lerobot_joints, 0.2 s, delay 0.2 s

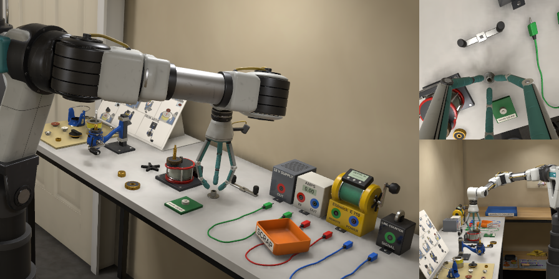R joints 83 44 -98 101 81 -77 -146, 591 -211 38, 0 0 -100, -92 -40 0, 29, tips 0 -21 199, 18 10 199, -18 11 199. Torso joints 376. Base. Camera -752 -937 715, 82 46 -33, 52 -85 9
{"j1.pos": 82.7, "j2.pos": 44.4, "j3.pos": -98.1, "j4.pos": 101.1, "j5.pos": 80.5, "j6.pos": -77.4, "j7.pos": -145.6, "grip.pos": 17, "thumb_x.pos": 0.0, "thumb_y.pos": -21.2, "thumb_z.pos": 199.1, "index_x.pos": 17.9, "index_y.pos": 10.2, "index_z.pos": 199.5, "middle_x.pos": -17.9, "middle_y.pos": 11.1, "middle_z.pos": 199.5, "t1.pos": 375.9, "forward.pos": 0.0, "left.pos": 0.0, "turn_left.pos": 0.0}

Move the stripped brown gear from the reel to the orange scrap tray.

{"j1.pos": 91.2, "j2.pos": 43.2, "j3.pos": -94.4, "j4.pos": 104.9, "j5.pos": 88.3, "j6.pos": -85.8, "j7.pos": -142.0, "grip.pos": 32, "thumb_x.pos": 0.0, "thumb_y.pos": -33.9, "thumb_z.pos": 199.1, "index_x.pos": 29.7, "index_y.pos": 17.1, "index_z.pos": 199.5, "middle_x.pos": -30.0, "middle_y.pos": 17.0, "middle_z.pos": 199.5, "t1.pos": 374.2, "forward.pos": 0.1, "left.pos": -0.1, "turn_left.pos": 0.0}
